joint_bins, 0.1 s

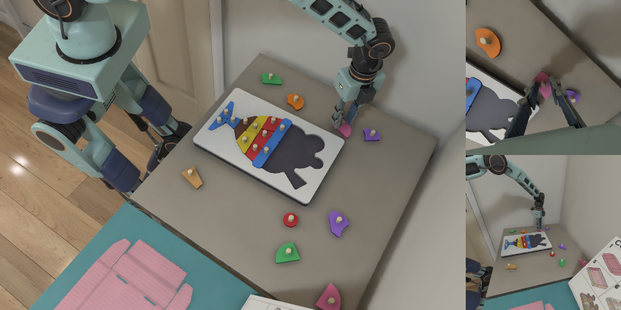R joints -4 67 16 63 -19 52 75, 653 135 781, 0 0 -100, 80 61 1, 29. Torso joints 369. Base. Camera 563 -558 1634, -16 49 -86, 95 31 0

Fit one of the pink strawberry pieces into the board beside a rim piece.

128 129 128 126 128 129 127 44 128 128 128 128
